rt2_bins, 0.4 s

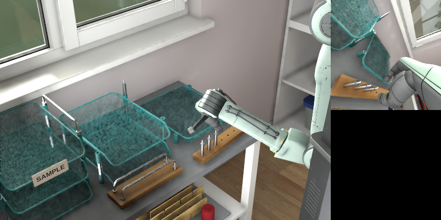R 419 145 112, 12 -47 -88, 99 7 10, 23, tips 19 27 148, 20 85 150, 8 53 89, -14 48 79. Base. Camera -743 680 1032, 79 -24 -56, -31 -95 -3

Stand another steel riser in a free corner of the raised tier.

0 128 128 118 128 128 128 217 128 131 128 129 124 129 128 128 128 128 128 128 128 128 128
